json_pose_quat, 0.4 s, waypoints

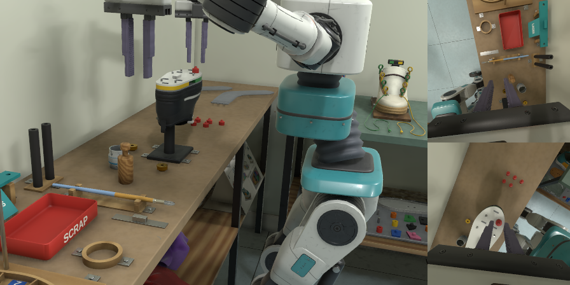R 409 -78 262, 0 0 -100, -94 -33 0, 29. L 396 363 296, 0 0 -100, 100 0 0, 30. Base. Camera -19 1282 485, 24 -91 -32, -96 -27 4
{"right": {"position": [0.409, -0.078, 0.262], "rotation": [0.001, 0.817, -0.577, 0.000], "gripper": 0.029}, "left": {"position": [0.396, 0.363, 0.296], "rotation": [0.001, 0.709, 0.705, -0.001], "gripper": 0.030}, "base": [0.000, 0.000, 0.000]}

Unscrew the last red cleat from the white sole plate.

{"right": {"position": [0.410, -0.079, 0.235], "rotation": [0.001, 0.817, -0.576, 0.000], "gripper": 0.000}}
